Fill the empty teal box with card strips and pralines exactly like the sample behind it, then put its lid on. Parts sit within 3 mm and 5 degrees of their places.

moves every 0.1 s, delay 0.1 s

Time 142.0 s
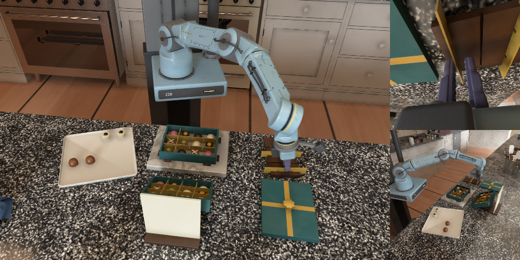C540 R573688417521598499504500600013e537624494

hold
R500500500500500500487
hold
hold
hold
hold
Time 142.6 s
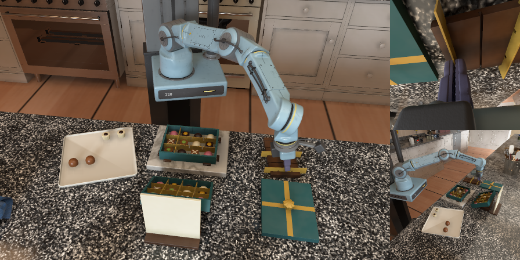C540 R573688417521598499504500600001e537623494

hold
R500498500
R500496500
R500494500
R500492500
R500486500
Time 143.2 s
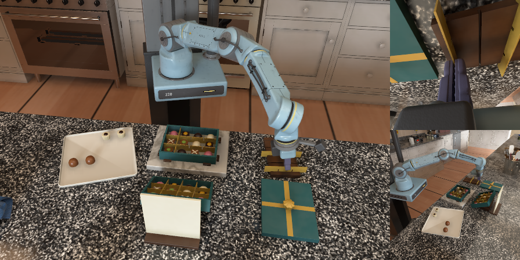C540 R573686417521598499504500600001e537623494

R498480501500499500500
R491477504500492500500
R482477507500485500500
R475480508501482500500e491477505
R472484509501481500500
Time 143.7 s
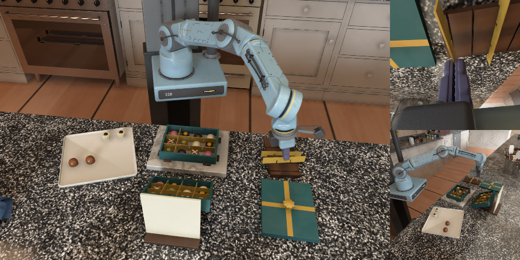C540 R568675419521598502489500599001e534612496

R470491511500481500500
R467495512500481501500
R466498512501481501500
R464500511501481500500
R464500512500482500500
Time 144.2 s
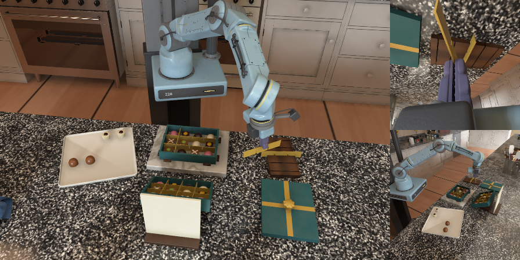C540 R551671426519598510454499589001e526600499

R465499513500482500500
R465500512500481501500
R464500511500481501500
R465500512501481500500
R464500512501481500500
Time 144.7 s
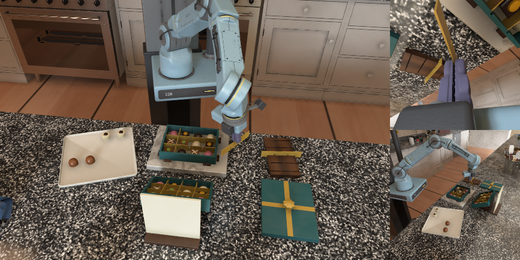C540 R531671433514598516426500567001e516591500

R464500512500482501500
R465500512500482501500
R466500512500481500500
R466501511500481500500
R467503510500482500500
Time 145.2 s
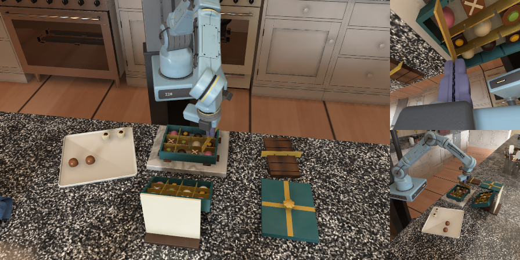C540 R514671439508598520408500540001e508585502

R471505510501484500500
R478506507500488501500
R486506505500492501500
R494504502
R498502500500499500500
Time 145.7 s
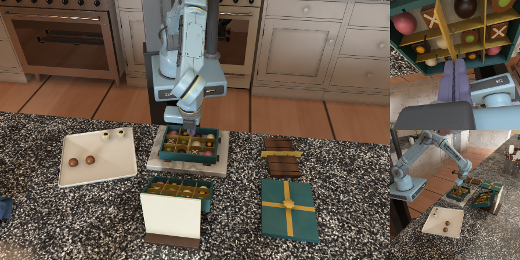C540 R500674444503598522401499514001e501582503

hold
hold
R500501501
R500502503
R501503503
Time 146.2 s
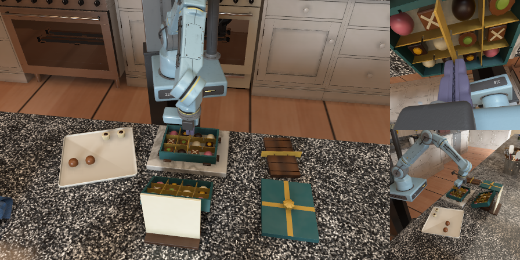C540 R500674444503598522401500514001e501582503

R501504501
R500504499
R500503500
R500502500
R500502500
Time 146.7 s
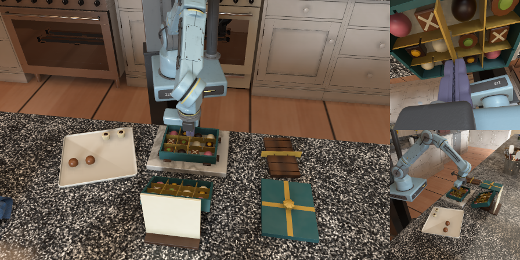C540 R500676445503598522401500514001e502583502

hold
R500501500
hold
hold
R500502500
R499504499
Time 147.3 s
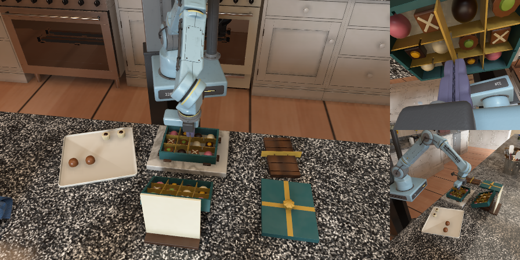C540 R500677445503598521401500514001e502583502

R499506499
R500506500
R500505500
R500504500
R500504500
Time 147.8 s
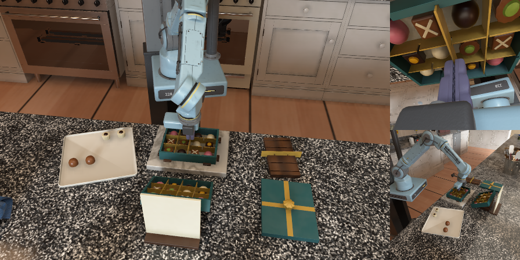C540 R500680444503598521401500514001e502584501

R500503500
hold
hold
R500503500
R500505500
R500505500
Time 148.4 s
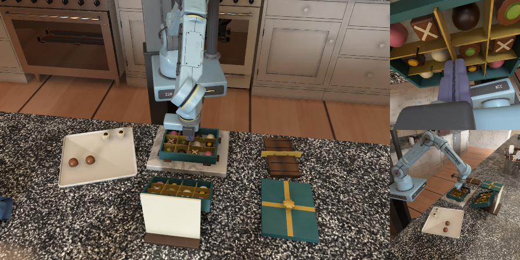C540 R500681444503598521401500514001e502585501

R500504500500500500510
R500502500500500500507
hold
hold
hold
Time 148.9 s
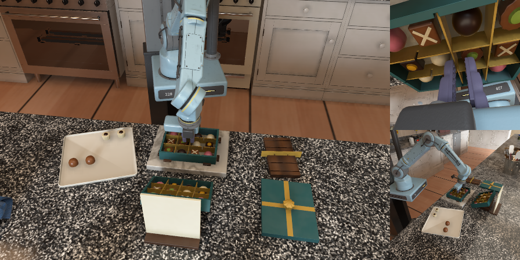C540 R500683444502598521401500514013e502586500

hold
R501498500
R501496500
R501492500
R503490499500501500500
R516489498499508501500
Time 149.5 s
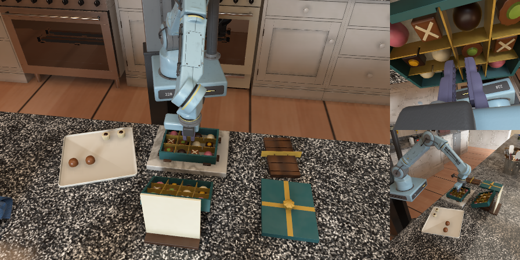C540 R501680444503598521401500514013e502584501

R529491496498515502500
R534493496498518502500
R532496496498519502500
R532499496498519502500
R534500496498518502500
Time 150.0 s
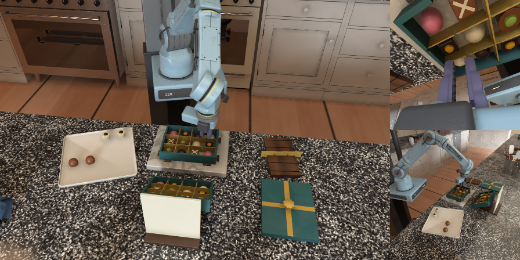C540 R515676442505598517409497542013e510584504

R535500496498518502500e526508505
R534500496498519502500
R535500496498519502500
R534500495498519502500
R534500496498518502500
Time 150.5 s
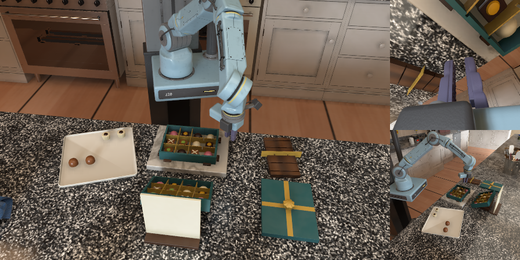C540 R536676439505599511433495574013e526589506

R535501496498519502500
R535500496498519502500
R534500496498518502500
R534500496498518502500
R534501496498519502500
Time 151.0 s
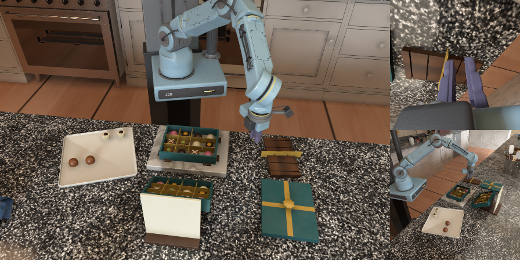C540 R555676437503600506463496593013e538597509

R533502496498519502500
R531504496498518502500
R527507496498517502500
R526511497498517501500
R519511498498512501500
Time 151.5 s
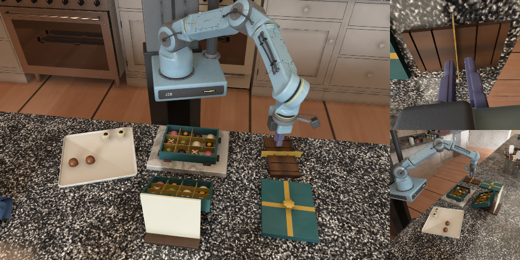C540 R570679435501600502494498600013e546606509

R510509499499507501500
R504504500499504500500
R501501500
hold
hold
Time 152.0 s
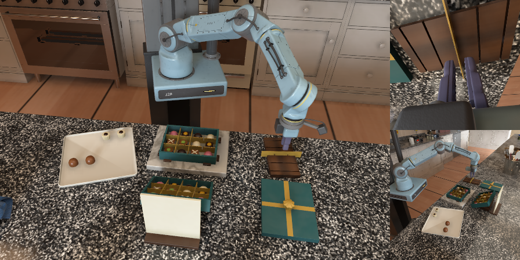C540 R574682434500600500505500600013e550611510

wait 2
R498502500
R496504501
R497507501
R499510500
R500512500
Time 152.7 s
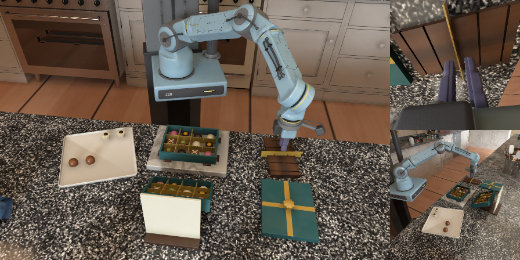C540 R573684434500600500504500600013e550611509

R500511500
R501506501
R500503502
R500501502
hold
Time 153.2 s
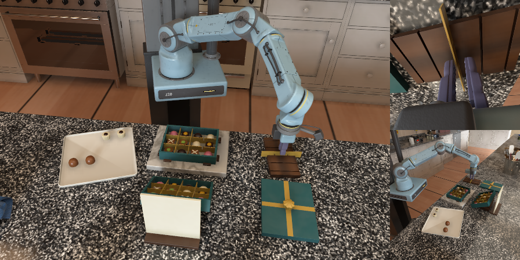C540 R573688435500600500504500600013e551612510

hold
R500500500500500500487
hold
hold
hold
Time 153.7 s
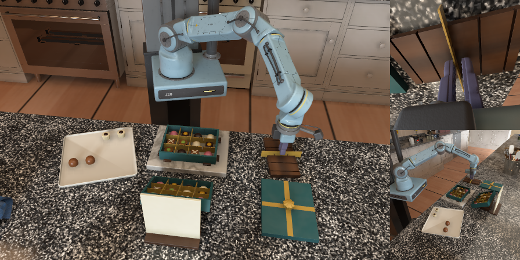C540 R573688435500600500504500600004e551612510

hold
hold
R500498500
R500496500
R500494500
R500491500
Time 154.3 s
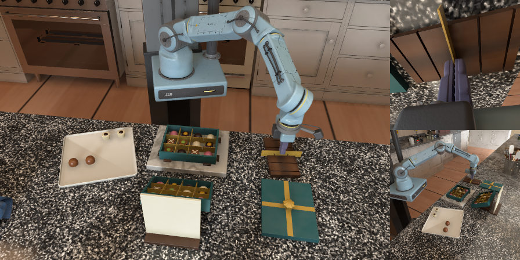C540 R573687435500600500504500600001e550612510

R500486500
R499481500500499500500
R492479501500492500500
R484479502501485500500
R479481502501482500500
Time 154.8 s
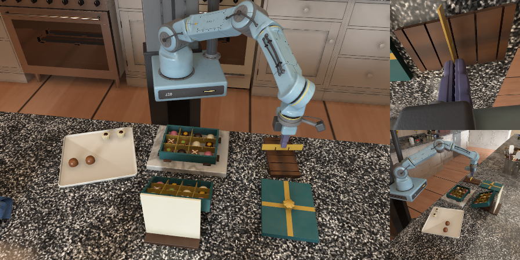C540 R572679435500600500499500600001e549607511

R477485502500482500500
R475489502500481500500
R473492502500481501500
R471496503500481501500
R470499504500481500500e486484502
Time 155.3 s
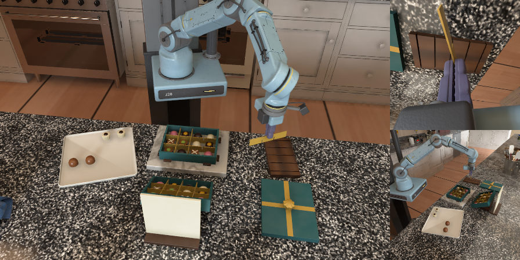C540 R559671437500600501465499593001e540596512

R469500503500482500500
R469500502500482500500
R470500503500481500500
R470499503500481501500
R469499503500482501500
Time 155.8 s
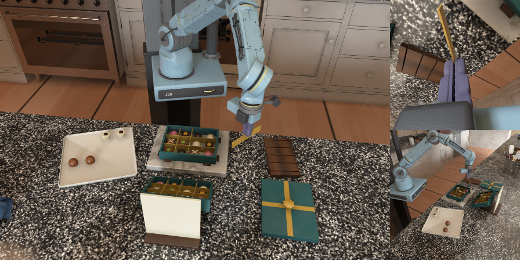C540 R542671439500600501433500575001e531587512

R469500503501482500500
R470500503501481500500
R470500503500481500500
R471501503500481500500
R472502503500482500500
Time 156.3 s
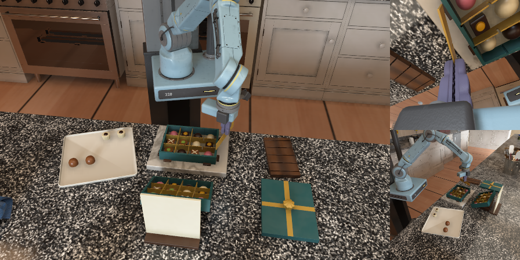C540 R524671441500600501410500543001e517580511

R473504503500483500500
R474505503500484500500
R480505502500488500500
R487505501500492501500
R494503501500496501500
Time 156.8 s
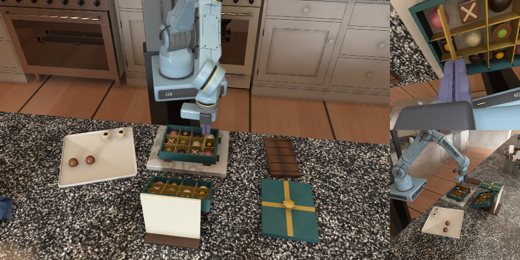C540 R512673442500600501402500517001e510578510

R499501500500499500500
hold
hold
R500504500
R499507499
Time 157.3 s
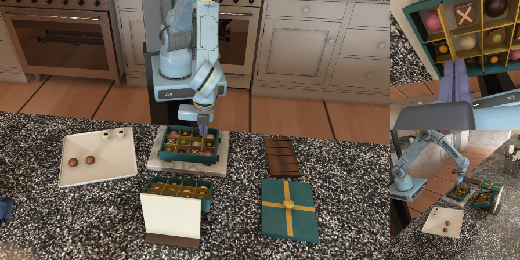C540 R510674442500600501401500514001e509578510

R499506499
R500503500
R500502501
R500503500
hold
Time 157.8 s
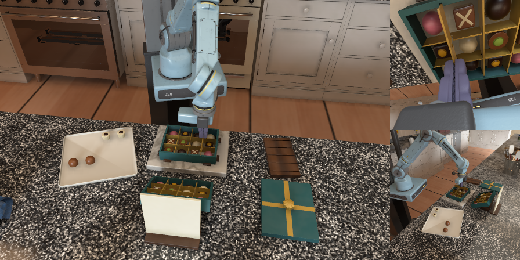C540 R510677442500600501401500514001e509579509

hold
hold
R500502500
R500504500
R500506500
R500506500
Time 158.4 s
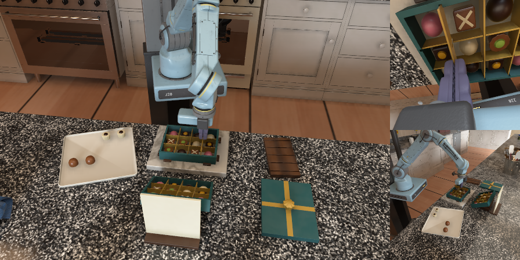C540 R510678442500600501401500514001e509579508

R500506500
R500505500
R500503500
R500502500
hold
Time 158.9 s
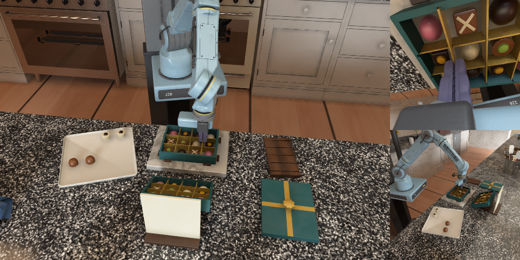C540 R510681442500600501401500514001e510581507

hold
hold
R500502500
R500505500
R500505500
R500503499500500500510
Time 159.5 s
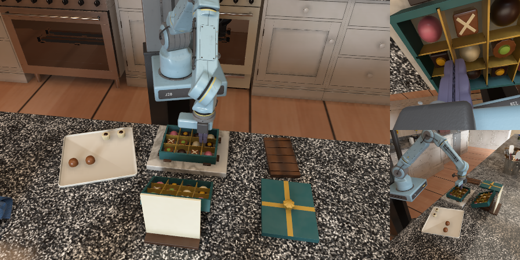C540 R510682442500600501401499514001e510581506

R500502500500500500507
R500501500
hold
hold
hold
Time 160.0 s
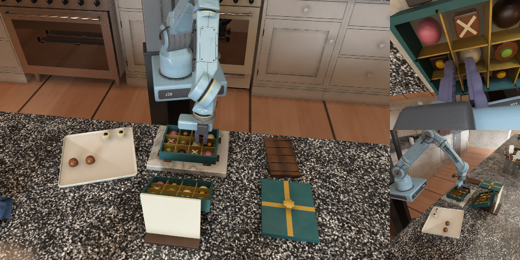C540 R510683442500600501401500514013e510582506

R501498500
R502496500
R501492500
R503490497499499500500
R516488486496496499500
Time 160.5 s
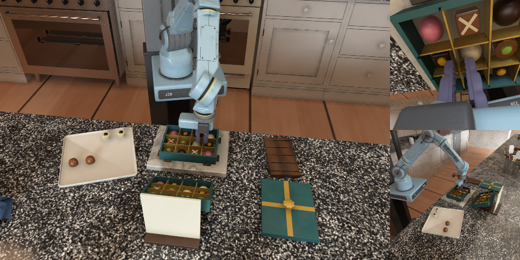C540 R511680442500600501401500514013e510580507

R530489474492492499531
R538493467489490499500
R540497466489490498500
R540499466489490498500
R541499466489490498500
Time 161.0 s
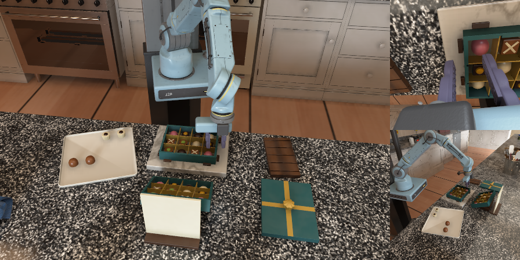C540 R528676427503599485400503498044e516587504

R540499466488491498500
R540500465488491498500
R541500466489490498500
R541500466489490498500
R540500465488490498500
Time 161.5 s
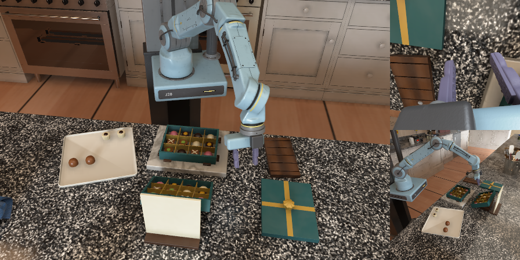C540 R550676408510594467402503479044e523600497

R539501466488490498500
R536505469489491498500
R532509472490492498500
R522510481492494498500
R513510489495496498500
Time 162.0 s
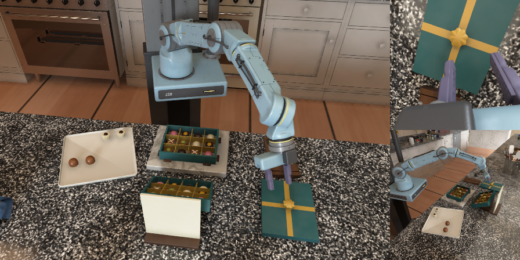C540 R569679391520585452407500462044e528620490

R505505494497498499500
hold
hold
hold
hold
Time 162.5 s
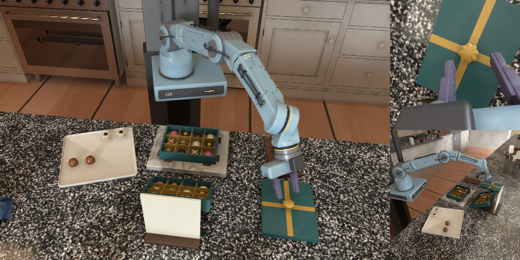C540 R571680389522583449408500460044e528623489

hold
R500508496
R501517493
R502521492501500500500
R502516494
R501511495
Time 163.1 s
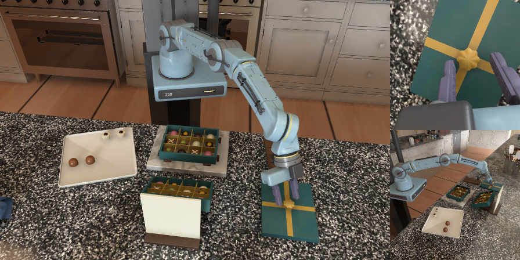C540 R571686387522584450408500460044e528631486

R499506497
R499502499
hold
R500501500500500500460
R500501500500500500460
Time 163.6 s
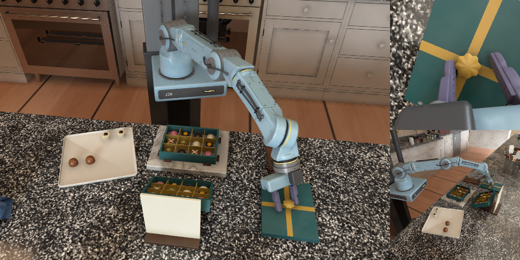C540 R571689385522584450408500460044e528636485

R500500500500500500460
hold
hold
hold
R500485500
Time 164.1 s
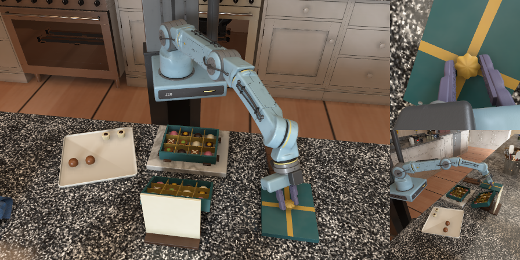C540 R571689385522584450408500460031e528636485

R499471501500501500500
R494468505500506500500
R490474510500512500500
R485477515500516500500
R481480520500518501500
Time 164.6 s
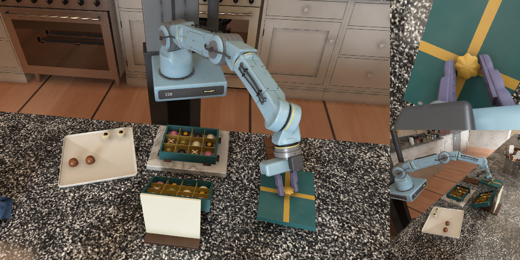C540 R567675389514583447403501475031e530619491

R477486523500518501500
R475492525500518501500
R474497526500519500500e516473527
R473499527500519500500e517478527
R472500528501519501500e516483525
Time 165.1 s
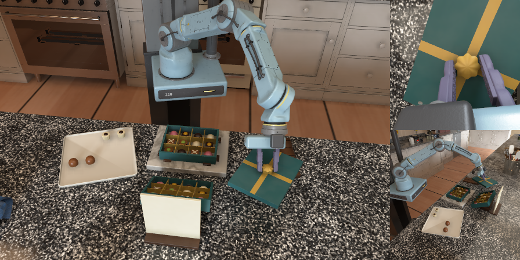C540 R555671401497583445400500506031e536603503

R470500528501519501500e514485524
R470501527500518500500e513488522
R469500525500518500500e512491519
R468501524501519501500e511494516
R469501523501519501500
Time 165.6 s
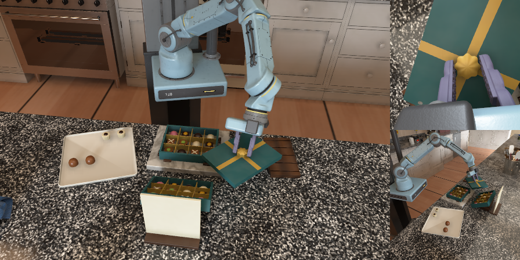C540 R539671416478583449408500539031e543595515

R468501521500519501500
R467500520500518500500
R465501520500518500500
R465501519500518501500
R466501519501518501500
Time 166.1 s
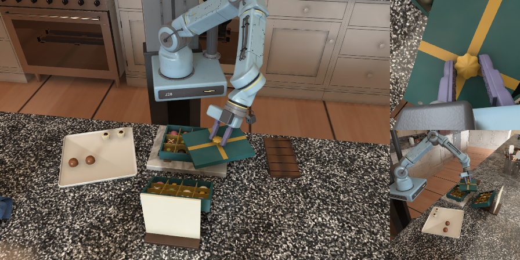C540 R520671428462583460427500569031e546592521

R467501518501518500500
R468502517500518500500
R471504516500517501500
R477505513500513501500
R484504509500508500500
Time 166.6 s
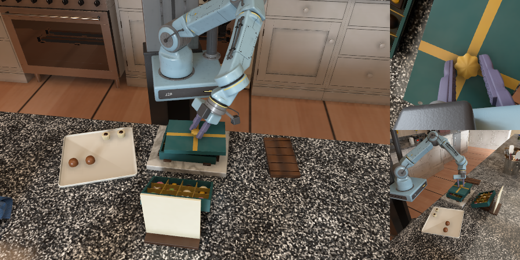C540 R504672438451583474453499588031e548594522

R491503505500505500500
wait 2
R500500500
hold
R499502500
R498506500
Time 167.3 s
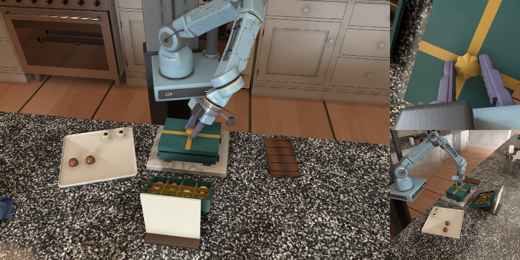C540 R500673439449583477459499591031e548595521

R499507500
R500505500
R500503500
R500503500
R500503500
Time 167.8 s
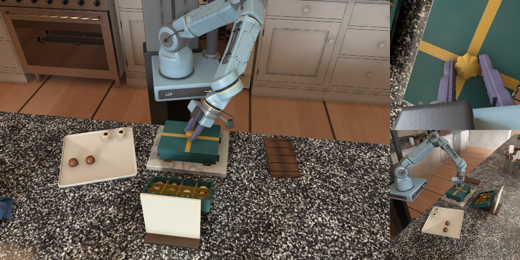C540 R500676439449583477459499591031e548596520

hold
hold
R500502500
R500505500
R500506500
